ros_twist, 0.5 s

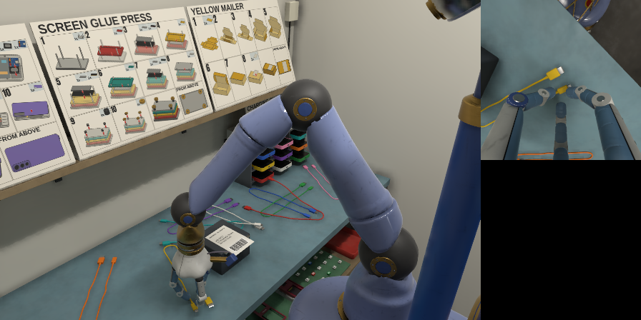R 420 203 39, 2 -2 -100, -16 99 -2, 20, tips 0 -19 147, 16 9 146, -15 9 147. Base. Camera -129 665 759, 59 -67 -45, -75 -66 0

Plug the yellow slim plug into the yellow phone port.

twist: {linear: {x: 0.002, y: 0.003, z: -0.044}, angular: {x: 0.01, y: -0.01, z: -0.05}}
gripper: {position: 0.020}
thumb: {thumb_x: 0.000, thumb_y: 0.000, thumb_z: 0.000}
index: {index_x: 0.000, index_y: 0.000, index_z: 0.000}
middle: {middle_x: 0.000, middle_y: 0.000, middle_z: 0.000}
cmd_vel: {linear: {x: 0.000, y: 0.000}, angular: {z: 0.000}}
